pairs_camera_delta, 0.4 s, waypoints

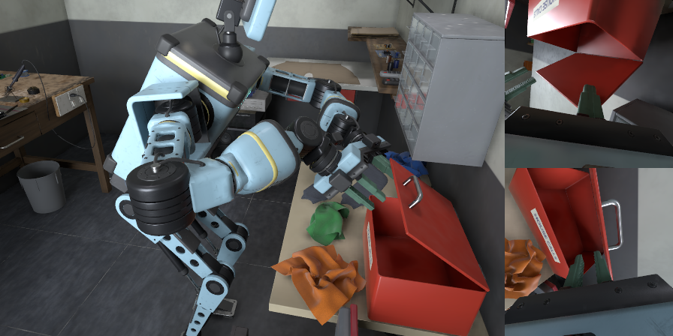R 258 67 781, 78 61 14, 59 -63 -51, 21. L 351 13 916, 48 59 -65, 87 -24 43, 0. Base. Camera 672, 0 -87 -49

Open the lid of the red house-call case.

R: position x=+36 y=+32 z=+3 rotation rx=-1.1 ry=+2.8 rz=-5.8 | L: position x=+0 y=+0 z=+0 rotation rx=+0.0 ry=+0.0 rz=+0.0 grip=+1 | base forward=+0 left=+0 turn_left=+0.0
